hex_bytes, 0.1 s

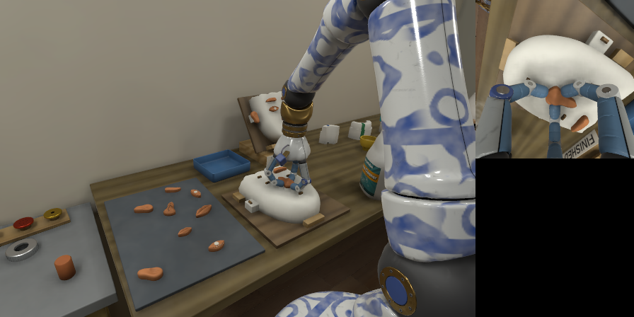R 141 375 633, 0 100 0, -54 0 84, 23, tips 0 -19 132, 17 9 132, -17 10 132. Base. Camera 431, 1 42 91, 100 -1 0

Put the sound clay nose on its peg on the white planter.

800800800800800800F1B8007F380A81480780C7ED80880C800800800
